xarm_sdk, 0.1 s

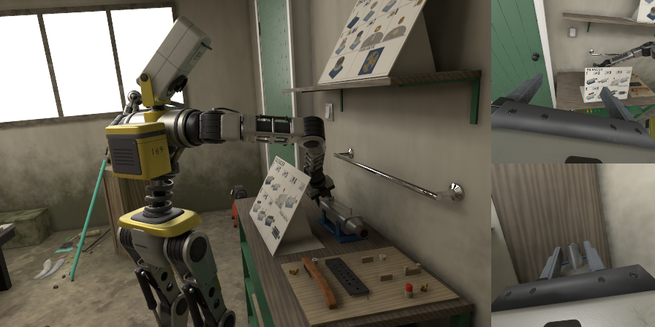R 540 -393 66, 50 -3 -86, 61 -69 38, 41. L 403 256 519, 51 -80 -30, -86 -49 -14, 110. Base. Camera -710 -820 552, 82 53 -21, 53 -84 -9
right.set_servo_cartesian([539.9, -392.9, 65.9, 156.4, -19.3, 49.8])
right.set_gripper_position(316)
left.set_servo_cartesian([403.0, 256.5, 518.5, -154.7, -70.5, -84.1])
left.set_gripper_position(850)
base.move(0.0, 0.0, 0.0)

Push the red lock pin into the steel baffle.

right.set_servo_cartesian([533.7, -389.1, 89.8, 155.9, -19.1, 50.0])
left.set_servo_cartesian([402.6, 256.6, 518.7, -154.7, -70.5, -84.2])
